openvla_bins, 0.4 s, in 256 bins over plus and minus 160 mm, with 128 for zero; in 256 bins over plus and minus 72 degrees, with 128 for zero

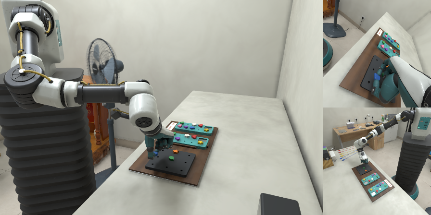R -19 162 762, 0 95 33, 40 -30 87, 5, tips 18 33 106, 18 61 108, 7 44 65, -9 41 57, -21 40 52. Base. Camera 452, 0 -94 -33

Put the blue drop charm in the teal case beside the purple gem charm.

144 115 150 128 176 145 0 128 128 128 128 128 128 128 129 127 127 129 128 128 129 127 128 128 128
